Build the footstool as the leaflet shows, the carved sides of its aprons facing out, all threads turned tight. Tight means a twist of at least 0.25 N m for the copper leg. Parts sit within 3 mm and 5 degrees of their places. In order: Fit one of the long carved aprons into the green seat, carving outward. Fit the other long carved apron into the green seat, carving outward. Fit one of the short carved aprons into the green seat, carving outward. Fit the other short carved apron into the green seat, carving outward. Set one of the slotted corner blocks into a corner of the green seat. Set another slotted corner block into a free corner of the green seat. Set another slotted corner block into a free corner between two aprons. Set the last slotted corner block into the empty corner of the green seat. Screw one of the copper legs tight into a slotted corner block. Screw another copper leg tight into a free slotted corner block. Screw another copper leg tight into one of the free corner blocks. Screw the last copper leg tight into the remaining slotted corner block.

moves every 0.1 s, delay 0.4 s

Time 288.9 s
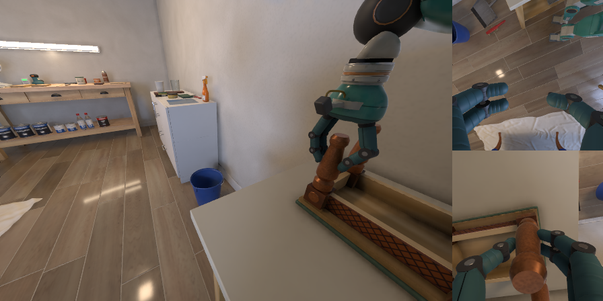C528 R555543319500600500472500596026t500477645i512521646m488520646e611479269 L425492290499600500504500400048t500533630i512468631m488468630e371447241 E500528

R500500500500558500500
R500500500500558499500e499501500
R500500500501557499500
R500500500501558500500
R500500500500554500500
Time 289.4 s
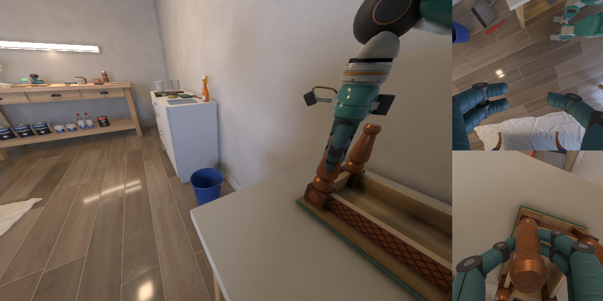C528 R555543319500600500570501571026t500477645i512521646m488520646e611480269 L425492290500600500504500400048t500533630i512468631m488468630e371447241 E500528

R500500500500534500500
R500500500500513500500
hold
hold
Rt500525490i500481493m500481493
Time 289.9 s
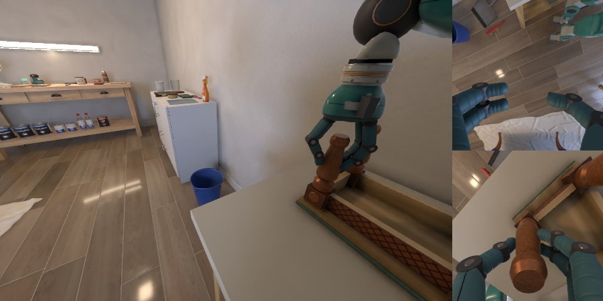C528 R555543319500600500597500474026t500477645i512521646m488520646e611482269 L425492290500600500504500400048t500533630i512468631m488468630e371447241 E500528

R501500500500498500500t500509497i500493498m500493498
R501500500500489500500t500499500i500501500m500501500
R500500500500479500500t500498500i500502500m500502500
R500500500500463500500t500498500i500503500m500503500e501495501
R500500500500449500500t500497500i500504500m500504500
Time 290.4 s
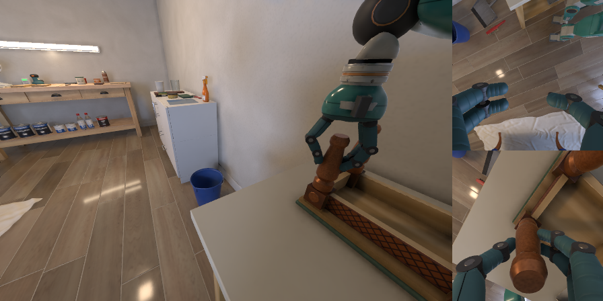C528 R555543319500600500593500464026t500477645i512521646m488520646e611483268 L425492290500600500504500400048t500533630i512468631m488468630e371447240 E500528

R500500500500443500500t500496500i500505500m500506500
R500499501499442500500
R500500500499442500500t500499500i500502500m500503500
R500500500499442500500e500494501
R500500500500442500500
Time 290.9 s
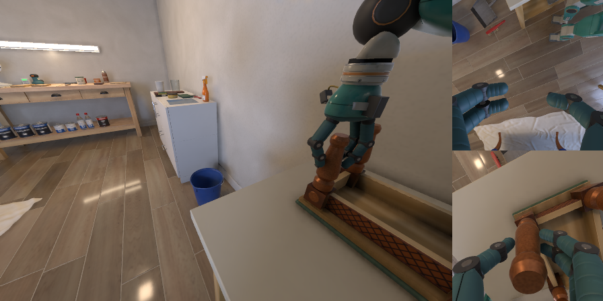C528 R555543319500600500597500526035t500472646i512525647m488524647e611481269 L425492290500600500504500400048t500533630i512468631m488468630e371447241 E500528

R500500501500442501500
R500500500499442500500
R500500500499442500500
R500500500499441500500e500495500
R500501500499441500500
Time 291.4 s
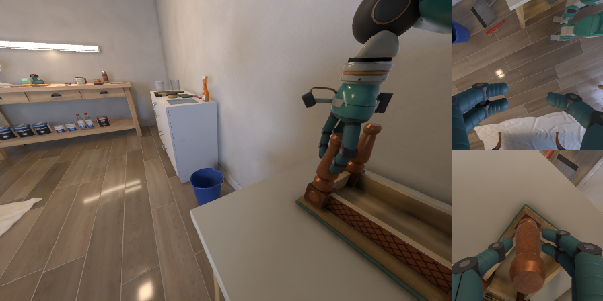C528 R555543319500600500524500597040t500471646i512528647m488528647e611479269 L425492290500600500504500400048t500533630i512468631m488468630e371447241 E500528

R500500500500442500500
R500501500500442501500
R500500500499442500500
R500499500499442500500e500495501
R500499500500442500500
